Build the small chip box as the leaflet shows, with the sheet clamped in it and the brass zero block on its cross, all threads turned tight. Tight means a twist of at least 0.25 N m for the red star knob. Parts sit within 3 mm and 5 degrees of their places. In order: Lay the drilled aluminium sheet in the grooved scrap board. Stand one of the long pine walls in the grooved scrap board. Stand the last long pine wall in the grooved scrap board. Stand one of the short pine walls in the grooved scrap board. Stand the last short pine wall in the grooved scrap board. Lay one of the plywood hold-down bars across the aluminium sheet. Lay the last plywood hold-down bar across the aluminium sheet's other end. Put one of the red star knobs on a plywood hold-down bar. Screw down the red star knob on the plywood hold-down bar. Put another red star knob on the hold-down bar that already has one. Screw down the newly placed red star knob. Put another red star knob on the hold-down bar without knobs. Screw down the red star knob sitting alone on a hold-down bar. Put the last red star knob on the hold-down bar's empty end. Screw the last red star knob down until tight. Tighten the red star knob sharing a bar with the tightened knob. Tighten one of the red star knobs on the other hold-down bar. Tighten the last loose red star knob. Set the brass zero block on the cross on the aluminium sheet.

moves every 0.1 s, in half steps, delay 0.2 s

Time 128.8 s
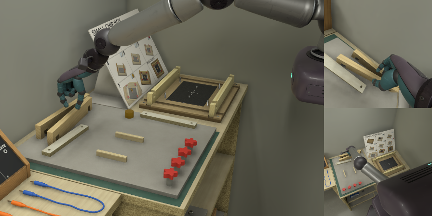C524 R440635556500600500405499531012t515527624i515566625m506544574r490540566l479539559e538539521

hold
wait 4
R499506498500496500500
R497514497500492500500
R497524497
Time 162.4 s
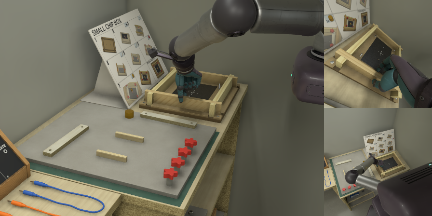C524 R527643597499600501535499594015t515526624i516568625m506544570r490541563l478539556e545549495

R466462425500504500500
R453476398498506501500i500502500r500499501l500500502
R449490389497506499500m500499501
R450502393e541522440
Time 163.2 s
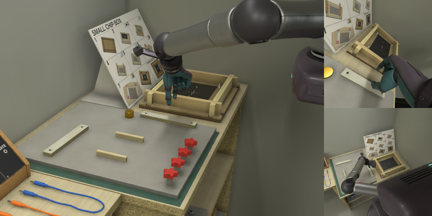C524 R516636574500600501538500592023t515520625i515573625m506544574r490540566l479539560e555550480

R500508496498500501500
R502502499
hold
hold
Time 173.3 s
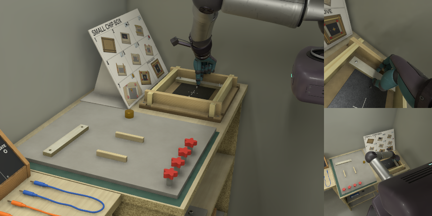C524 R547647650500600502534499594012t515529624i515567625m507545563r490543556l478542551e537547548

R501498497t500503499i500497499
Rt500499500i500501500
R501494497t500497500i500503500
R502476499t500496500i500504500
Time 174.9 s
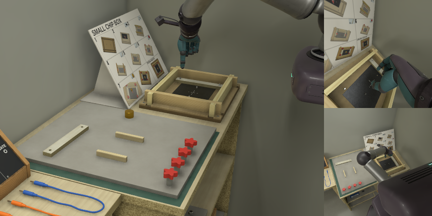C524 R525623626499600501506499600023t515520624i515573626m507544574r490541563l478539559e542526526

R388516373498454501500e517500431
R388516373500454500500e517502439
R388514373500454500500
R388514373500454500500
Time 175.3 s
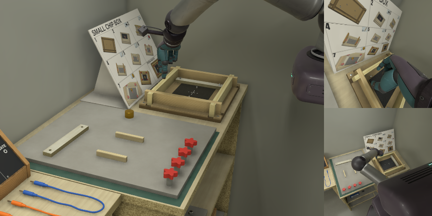C524 R507626606499600501480499598023t515520624i515573626m507544574r490541566l479539560e544525513

R389514374498456501500
R389514374498456501500
R389514374498454501500
R389514374500454500500
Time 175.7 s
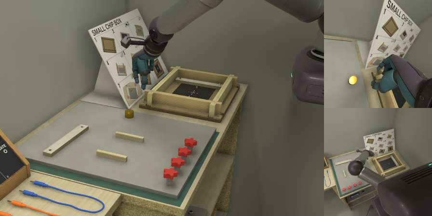C524 R488628585499600501456499590023t515520624i515573626m507544574r490541566l479539560e547526504

R388514373500454500500
R388514373500454500500e493540483
R388516373498454501500e491544489
R389514374498454501500e486550497
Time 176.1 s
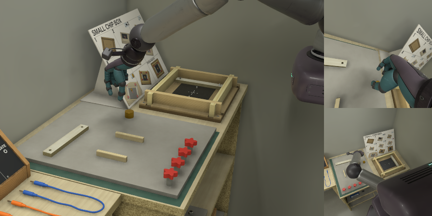C524 R469631564500600500434500575023t515520624i515573626m507544574r490541566l479539560e547529500

R392514376498456501500e483554505
R396516382500458500500e479560513
R408520395500462500500
R432528422500472500500
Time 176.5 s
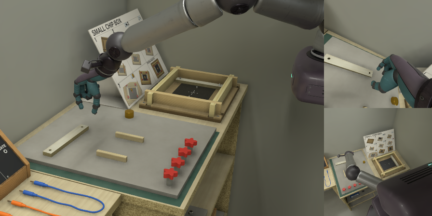C524 R451634544500600500417500556023t515520624i515573626m507544574r490541566l479539560e546537498

R459534452499482503500
R482526477
hold
hold
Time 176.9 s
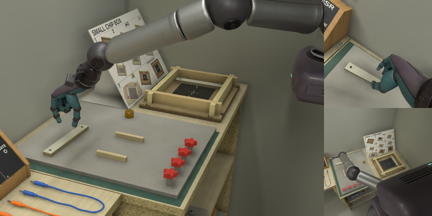C524 R439639531501600500410500543023t515520624i515573626m507544574r490541566l479539560e543546501

hold
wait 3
R503498503
hold
hold
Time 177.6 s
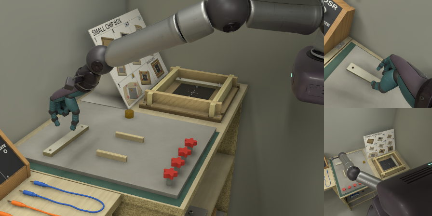C524 R439640530500600500409500542023t515520624i515573626m507544574r490541566l479539560e542548501

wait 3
R505510502500498500500
R507522501
R509536501
R507542501500498500500
R505540502
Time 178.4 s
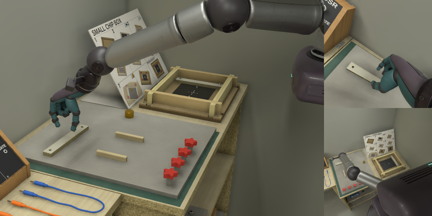C524 R439641530500600500409500542023t515520624i515573626m507544574r490541566l479539560e542548502

R505536502t500504500i500494500
R504522500
Rt500504500i500494500
Rt500504500i500494500
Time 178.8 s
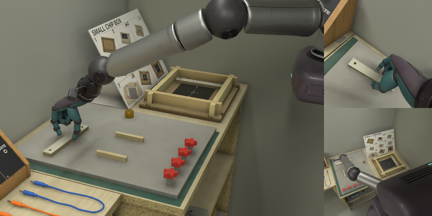C524 R440648531500600500409500541022t515521624i515573626m507544574r490541566l479539560e541553503

Ri500499500
Rt500504500
Rt500501500i500495499
Rt500506499i501490498m500500498r500500499l500500498
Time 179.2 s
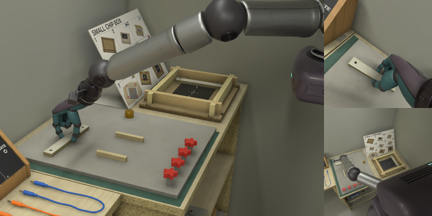C524 R440650531500600500409500541015t515526624i515567626m507544574r490541566l479539560e541554503

Rt501510497i502485496m500500497r500500497
Rt501513496m500500497l501500497
R503494501t501514496i502487496m500500497r500500497
R503478501m500500497r500500497l501501497
R503454503m500500497
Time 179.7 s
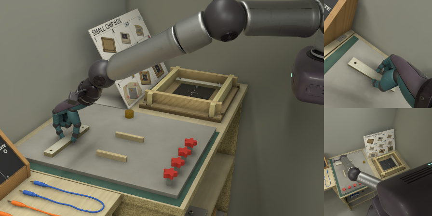C524 R440650531500600500409500541013t515526624i515564625m507544572r490540563l479539558e541554503

R516426513500506500500m500500497r500500497l500500498
R535410529500516500500m500500497r500500497l500500498
R568422557500532500500
R598448583500546500500m500500497r500501498l500501498e533444452
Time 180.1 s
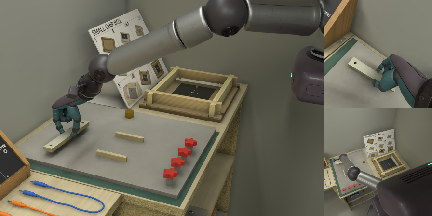C524 R440644531500600500409500541013t515526624i515564625m507544568r490540560l479540555e542549502

R618472599500554500500e532464451
R625484607500558500500
R628488608500560500500m500501498r499501499l500501499
R628490610500560500500
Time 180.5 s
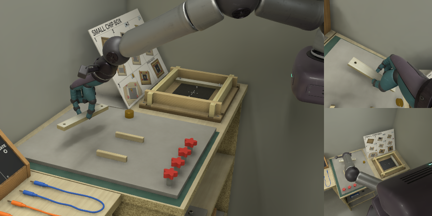C524 R453634542500600500420500560013t515526624i515564625m507544565r491541558l479541552e547538495

R628492610502560499500
R628490610502560499500r500501499
R628492610501562497500
R630492609499562498500e497512499
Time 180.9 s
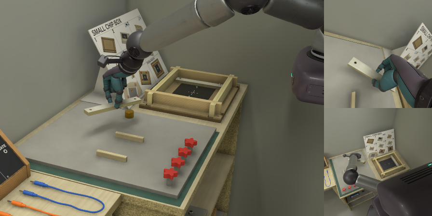C524 R473633559499600500444500583013t515526624i515564625m507545563r490542557l478542552e550535490

R630492609500562500500e491518506
R628490610500560500500e486520514
R628490608500560500500e481520523
R628492608500560500500e477518533
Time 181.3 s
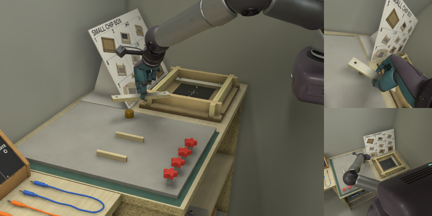C524 R494632577500600500475500597013t515526624i515564625m507545563r490542556l478542551e551536490

R630492607502560499500e473514545
R626498604502558499500e470518553
R610520591499550498500e467532557
R587546573499540498500e467546557
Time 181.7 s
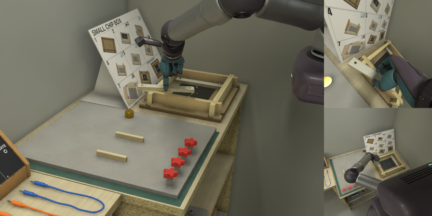C524 R514631594499600500509500600013t515526624i515564625m507545563r490542556l478542551e547538495

R555558547500526500500e474550543
R529556523
R512538508
hold
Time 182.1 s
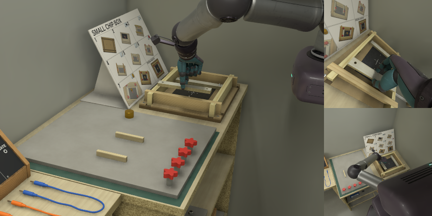C524 R530636607500600500533500594013t515526624i515564625m507545563r490542556l478542551e542543504

hold
hold
hold
hold
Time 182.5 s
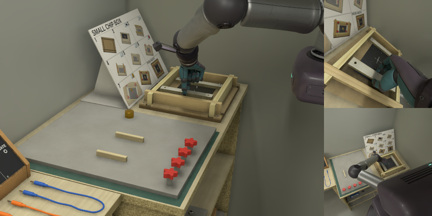C524 R531641608500600500535500594013t515526624i515564625m507545563r490542556l478542551e541547505

hold
R502500499
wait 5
R503500503
R505504507499502498500
R506506509
R505506507
R503506503
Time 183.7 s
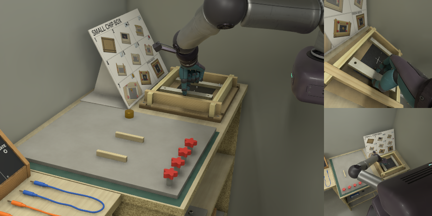C524 R531641608500600500535500594013t515526624i515564625m507545563r490542556l478542551e541547505

R503506501
R503506501
R503506501
R503506501
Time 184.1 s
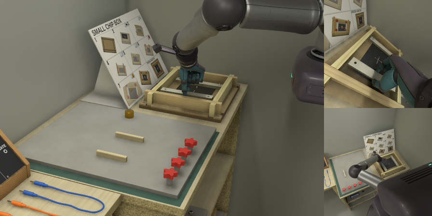C524 R531643609501600500536500593013t515526624i515564625m507545563r490542556l478542551e541548506

R503508501
R503508501
R503510501
R503510501
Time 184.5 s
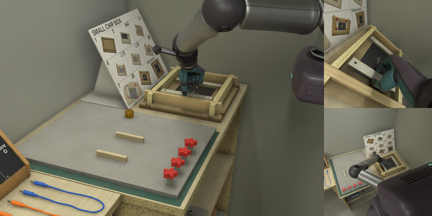C524 R531644609501600500536500593013t515526624i515564625m507545563r490542556l478542551e540549506

R503512501
R503512501
R503512501
R503508501
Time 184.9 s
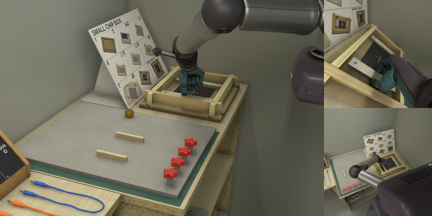C524 R531646609501600500536500593013t515526624i515564625m507545563r490542556l478542551e540550506

hold
hold
R503500501
hold
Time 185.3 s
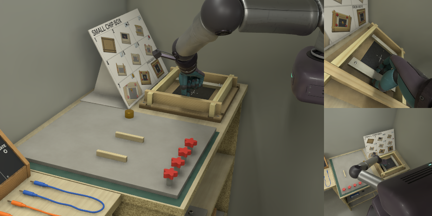C524 R531647609501600500536500593013t515526624i515564625m507545563r490542556l478542551e540551507

hold
Rt501507499i501493499
R502498499t499500500i500499500
Rt500498500i500502500
R502494499t500496500i500504500
R502476499
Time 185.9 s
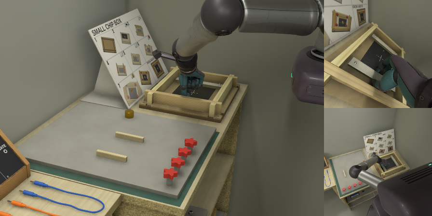C524 R531647609501600500536500593015t515525624i515565626m507545563r490542556l478542551e540551507

R502450499t501500500i500499500
R502412499t500498500i500501500
R501380497t500500499i500502500m500499503r500499502l500499501e519430477
R501360482500494500500t500499500m500499507r500499504l500498504e532416461
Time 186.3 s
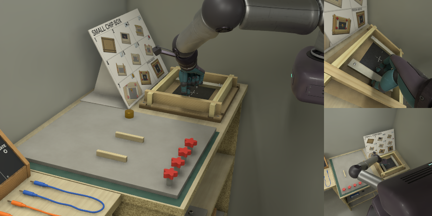C524 R531643608501600500536500593018t516523624i515567626m507545563r490542556l478542551e540549506

R502364456500488500500m500498507l500499503e546412443
R503408412500474500500m499499507r500499506l501498503e564420414
R502462372500460500500m499500505l501499504e580436394
R501504342500452500500m500500502r500499505l501499504e594452385
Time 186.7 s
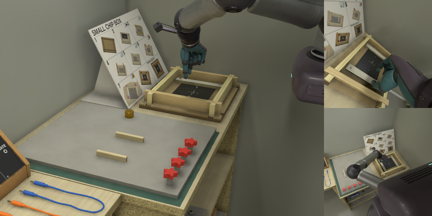C524 R531622604500600500532500595019t515523624i515570626m507543569r490541560l478540555e545536500

R499522332500448500500m500501502r500500502e603462385
R500526330500448500500r500500502e608468394
R500528330498446501500l500500501e612474403
R500530330498446501500m500500501e616480412
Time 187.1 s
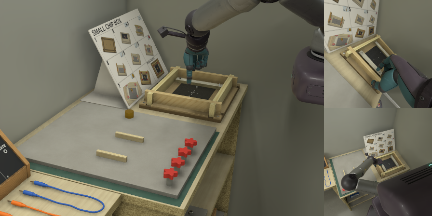C524 R530621579500600500506500600019t515522624i515570626m506543573r490540565l479539559e559527482

R500530328498446501500e619486420
R500530328500448500500e622492427
R500530330500448500500e619500437
R500532340500450500500e608508448
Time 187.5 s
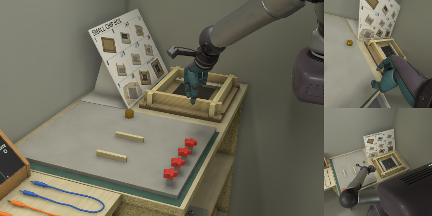C524 R530626551500600500476500597019t515522624i515570626m506543574r490540566l479539559e578523467

R501536359498456501500
R502544398498468501500
R501546439498480501500
R502536473
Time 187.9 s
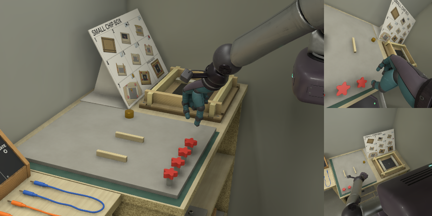C524 R529631526500600501451499587019t515522624i515570626m506543574r490540566l479539559e596524458

hold
R502506499
hold
hold
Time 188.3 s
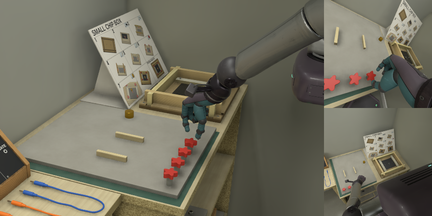C524 R530637520500600500446500584019t515522624i515570626m506543574r490540566l479539559e598527456

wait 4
R501514502
R501528504
R501538504
R503536503500498500500t500504500i500493499
R503526503
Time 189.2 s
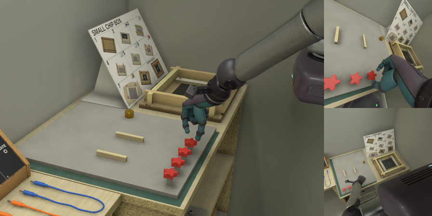C524 R530639520500600500446500584019t515522624i515570626m506543574r490540566l479539559e597528456

Rt500504500
Rt500504500i500502500
Rt500501500i500499500
Rt500505499i501493499m500500498r500500498l500501499
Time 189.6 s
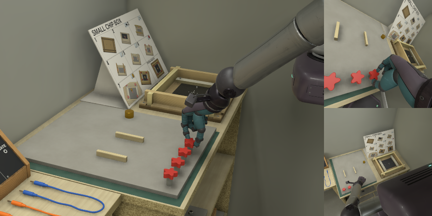C524 R530643521500600500445500583013t515526624i515565625m506543574r490540566l479539559e594530456

R503496501t500507498i501490498m500500497r500500497l501500497
R503476501t500508498m500500497
R501450504t501508498i501491498m500500497r500500497l501501497
R506416515m500500497r500500497l501501497
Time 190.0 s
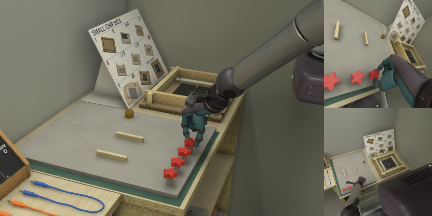C524 R530644521500600500445500583011t515527624i516564625m506543573r490540564l479539558e594530456

R512396536m500500497
R525412578500498500500m500500497r500500497l500500498
R535444619500494500500t500509498i501491497m500500497l500500498
R544476646t500512497i501489496m500500497r500501497l500500498
